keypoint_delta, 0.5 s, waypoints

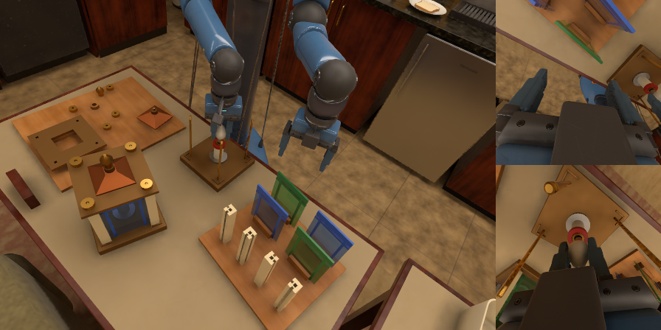R 5 633 627, 0 100 0, 100 0 6, 30. L 207 544 484, 0 100 0, -93 0 36, 94. Base. Camera 765, 10 77 63, 99 -13 0

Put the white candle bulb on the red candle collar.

R499505500529500502470499498 L500500500 B500500500
